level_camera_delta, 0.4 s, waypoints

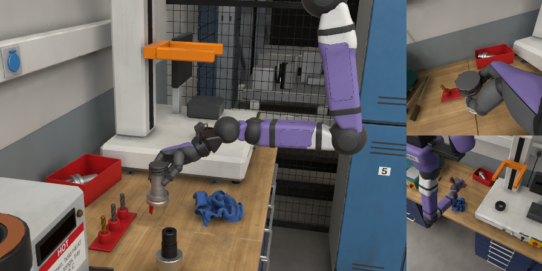R -111 523 1129, -45 65 -61, -78 4 62, 29, tips 13 25 121, 22 68 123, 5 71 123, -13 63 119, -28 66 108. Base. Camera 662, 1 33 94, 100 -2 0

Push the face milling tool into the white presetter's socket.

R525468600498528497485t508544475i499473491m500484495r501495499l500500500
